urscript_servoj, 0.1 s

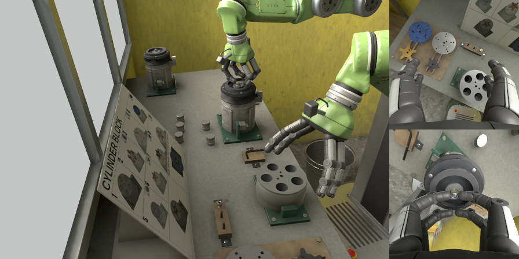R joints -6 -1 87 15 119 144 -170, 515 -166 177, -15 -8 -98, 47 -88 0, 11, tips 19 -12 131, 18 15 131, -18 9 131, -18 -10 130. L joints 10 -6 43 89 143 113 -125, 591 289 199, 54 9 -84, 21 -98 3, 126, tips 18 74 147, 18 -74 147, -18 -74 147, -18 74 147. Torso joints 776. Base. Camera 899 689 637, -19 -80 -57, -96 29 -8
servoj([-0.1091, -0.0156, 1.5209, 0.2694, 2.0777, 2.5132, -2.9606]) # right
rq_move(233) # right
set_thumb([0.019, -0.012, 0.131]) # right
set_index([0.018, 0.015, 0.131]) # right
set_middle([-0.018, 0.009, 0.131]) # right
set_ring([-0.018, -0.010, 0.130]) # right
servoj([0.1797, -0.1062, 0.7461, 1.5569, 2.4965, 1.9775, -2.1751]) # left
rq_move(0) # left
set_thumb([0.018, 0.074, 0.147]) # left
set_index([0.018, -0.074, 0.147]) # left
set_middle([-0.018, -0.074, 0.147]) # left
set_ring([-0.018, 0.074, 0.147]) # left
set_torso([0.776])
set_base([0.000, 0.000, 0.0000])

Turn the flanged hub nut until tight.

servoj([-0.1081, -0.0123, 1.5102, 0.2788, 2.0756, 2.5269, -2.9177]) # right
rq_move(228) # right
set_thumb([0.019, -0.015, 0.130]) # right
set_index([0.018, 0.014, 0.131]) # right
set_middle([-0.018, 0.004, 0.131]) # right
set_ring([-0.018, -0.007, 0.130]) # right
